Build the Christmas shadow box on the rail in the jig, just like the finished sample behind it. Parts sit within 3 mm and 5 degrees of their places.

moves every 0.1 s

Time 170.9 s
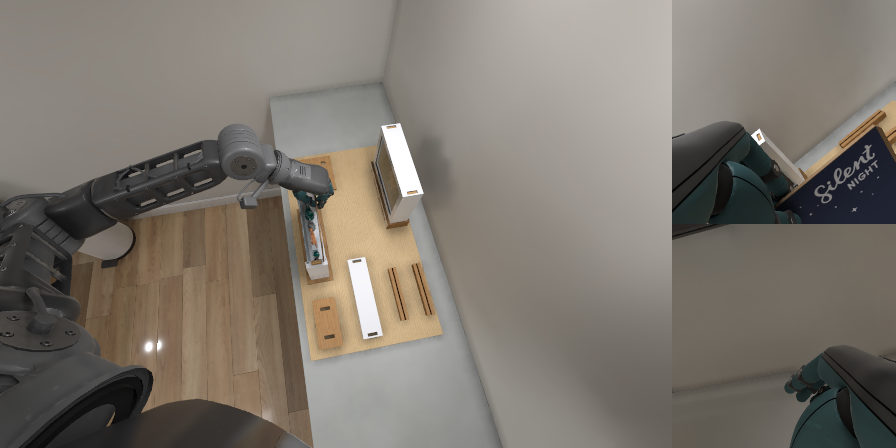C569 R569431238551464579482407469096t515488623i521606624m504606625r487607622e578546247 L485652324506600501400506493000t516461624i522448626m504448625r487449622e376609290 E529568

L500501502503497501500
L500500501502498500500
hold
L500500500501500500500
hold
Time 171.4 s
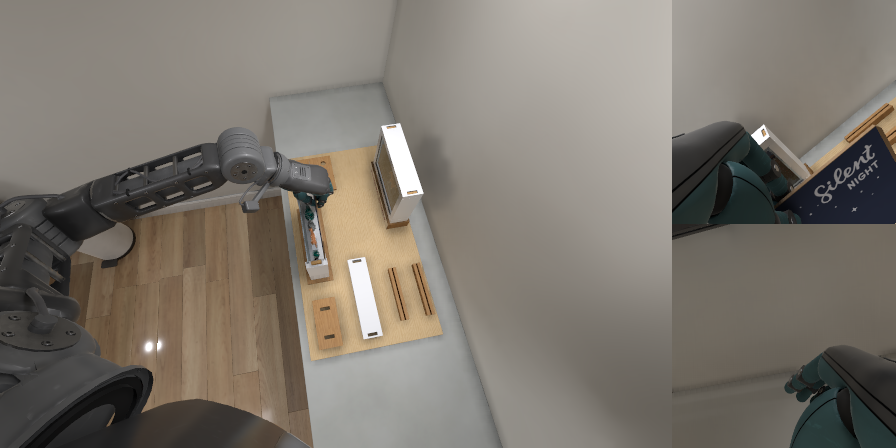C569 R569431238551464579482407469096t515488623i521606624m504606625r487607622e578546247 L485652325506600505401506490000t516461624i522448626m504448625r487449622e375609289 E529568

hold
hold
L500500501
L500501501
L500503501
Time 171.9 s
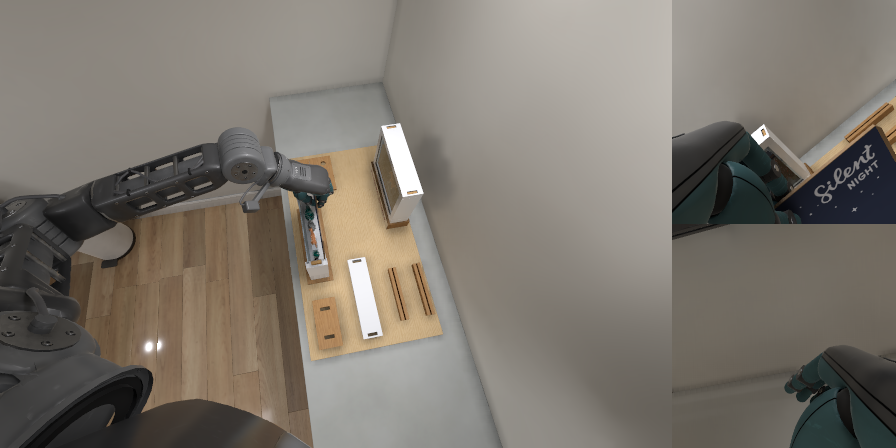C569 R569431238551464579482407469096t515488623i521606624m504606625r487607622e578546247 L485652325506600505401506490000t516461624i522448626m504448625r487449622e375609289 E529568

L500504500
L500504500
L500505500
L501504500
hold
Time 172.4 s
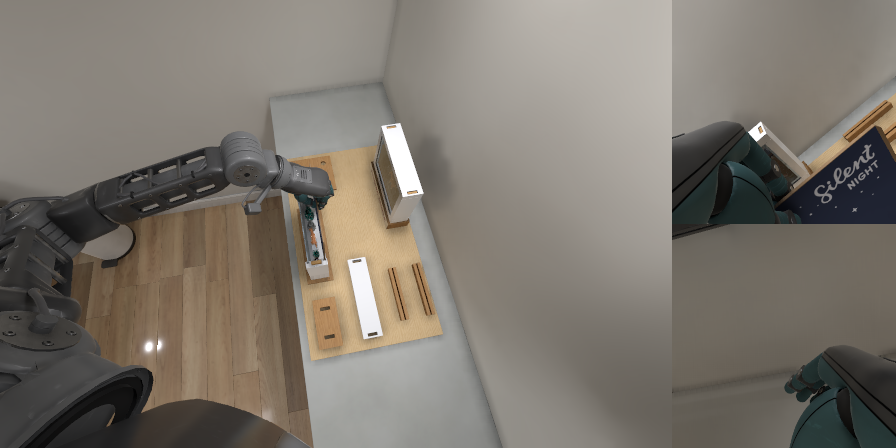C569 R569431238551464579482407469096t515488623i521606624m504606625r487607622e578546247 L486655325506600505401506490000t516461624i522448626m504448625r487449622e376610289 E529568

hold
hold
L499505500i498512495r501503499
L497514500501500498500
L497522499501500497500
L497525499
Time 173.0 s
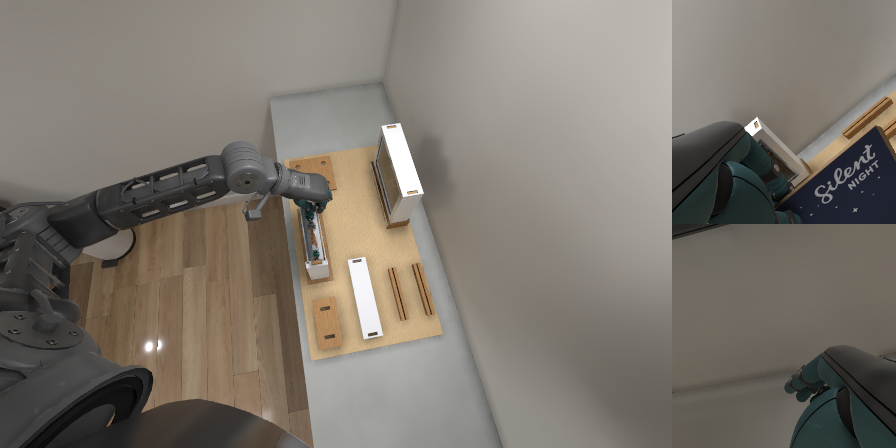C569 R569431238551465579482407469096t515488623i521606624m504606625r487607622e578546247 L485661325508600505401509490000t516461624i523448626m504448624r488450622e374610287 E529568

L499526499500500499500
L500526500
L500526500
L500526500
L500526500
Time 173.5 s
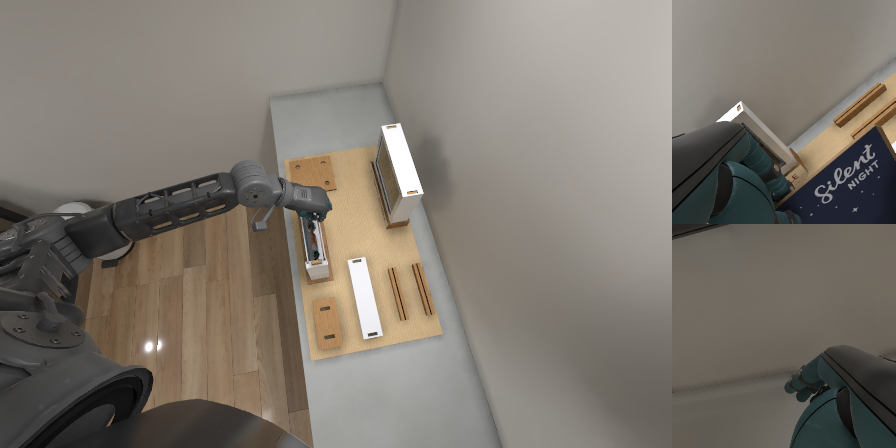C569 R569431238551465579482407469096t515488623i521606624m504606625r487607622e578546247 L485676324509599505401509490000t516461624i523448626m504448624r488450622e376615284 E529568

L501526500
L500526500
L500526500
L500522500
L500517500
